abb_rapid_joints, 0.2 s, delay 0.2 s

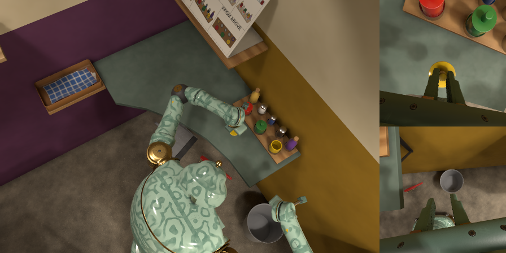R joints 133 56 -97 135 -121 100 41, 462 -196 108, 37 5 -93, 14 -99 0, 30. L joints 101 47 -64 120 137 -139 -49, 505 208 102, 24 4 -97, 14 -99 -1, 14. Torso joints 180. Base. Camera -28 -158 1451, 24 33 -91, 85 -53 3
T_ROB_R: MoveAbsJ [132.9,55.6,-97.4,135.1,-120.5,99.7,41.2], vmax, fine, tool0;
T_ROB_R: g_MoveTo 29.5;
T_ROB_L: MoveAbsJ [101.2,46.6,-64.3,120.1,136.9,-139.3,-49.2], vmax, fine, tool0;
T_ROB_L: g_MoveTo 14.4;
Set_torso [179.8];
Set_base [0.0,0.0,0.0];

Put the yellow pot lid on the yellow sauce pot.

T_ROB_R: MoveAbsJ [132.8,55.7,-97.4,135.1,-120.5,99.6,41.2], vmax, fine, tool0;
T_ROB_L: MoveAbsJ [103.3,33.7,-67.0,110.8,132.9,-137.4,-54.0], vmax, fine, tool0;
T_ROB_L: g_MoveTo 0.0;
Set_base [0.0,0.2,0.0];
